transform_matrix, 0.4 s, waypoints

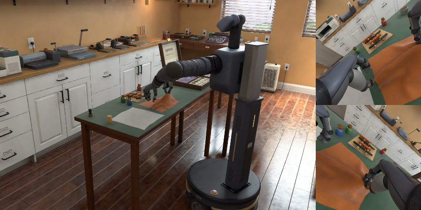R 422 217 841, 0 5 -100, 93 36 1, 0, tips 14 37 124, 24 47 125, 5 49 124, -10 43 56, -22 42 51. L 364 405 844, 3 -7 -100, -97 -22 -1, 24, tips 15 -27 124, 24 -66 125, 6 -67 125, -10 -40 65, -22 -40 58. Base. Camera -1050 1497 1510, 72 -59 -37, -62 -78 3
right matrix: -0.361 0.933 -0.003 0.422 0.932 0.360 0.046 0.217 0.044 0.014 -0.999 0.841; gripper: 0.000; thumb: 0.014 0.037 0.124; index: 0.024 0.047 0.125; middle: 0.005 0.049 0.124; ring: -0.010 0.043 0.056; little: -0.022 0.042 0.051
left matrix: 0.222 -0.975 0.029 0.364 -0.972 -0.224 -0.066 0.405 0.071 -0.013 -0.997 0.844; gripper: 0.024; thumb: 0.015 -0.027 0.124; index: 0.024 -0.066 0.125; middle: 0.006 -0.067 0.125; ring: -0.010 -0.040 0.065; little: -0.022 -0.040 0.058
base: 0.000 0.000 0.000

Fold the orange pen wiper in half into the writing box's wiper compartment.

right matrix: -0.360 0.933 -0.012 0.421 0.932 0.360 0.045 0.220 0.047 0.005 -0.999 0.859; thumb: 0.019 0.065 0.111; index: 0.018 0.033 0.118; middle: 0.005 0.038 0.118; little: -0.021 0.042 0.051
left matrix: 0.222 -0.975 0.028 0.359 -0.968 -0.224 -0.113 0.415 0.117 -0.002 -0.993 0.866; gripper: 0.045; thumb: 0.015 -0.015 0.124; index: 0.024 -0.078 0.125; middle: 0.006 -0.078 0.125; little: -0.022 -0.040 0.059
base: 0.000 0.000 -0.001
